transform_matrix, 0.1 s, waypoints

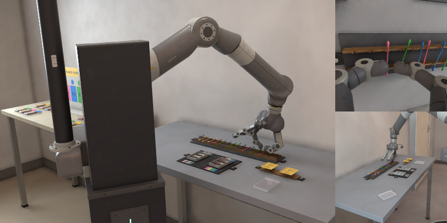R 159 -626 37, 23 12 -97, 84 47 26, 7, tips 0 -16 158, 30 125 157, 0 14 160, -30 122 159. Base. Camera -1118 135 580, 93 -26 -24, -28 -96 -5
matrix: -0.484 0.845 0.229 0.159 0.875 0.468 0.121 -0.626 -0.005 0.259 -0.966 0.037; gripper: 0.007; thumb: 0.000 -0.016 0.158; index: 0.030 0.125 0.157; middle: 0.000 0.014 0.160; ring: -0.030 0.122 0.159
base: 0.000 0.000 0.000

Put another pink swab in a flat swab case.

matrix: -0.485 0.844 0.228 0.159 0.874 0.470 0.121 -0.626 -0.005 0.258 -0.966 0.019; gripper: 0.006; thumb: 0.000 -0.016 0.157; index: 0.030 0.126 0.156; ring: -0.030 0.125 0.156
base: 0.001 0.000 0.000
